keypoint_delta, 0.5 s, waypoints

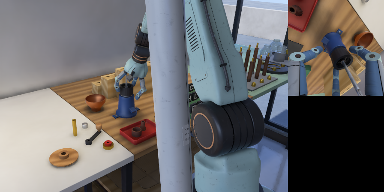R -46 432 997, -24 94 24, -67 -34 66, 79, tips 0 -47 147, 41 24 147, -41 24 147. Base. Camera 552, 1 42 91, 100 -3 0

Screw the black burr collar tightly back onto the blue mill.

R516502556499498510458501348t500500500i500500500m499500500
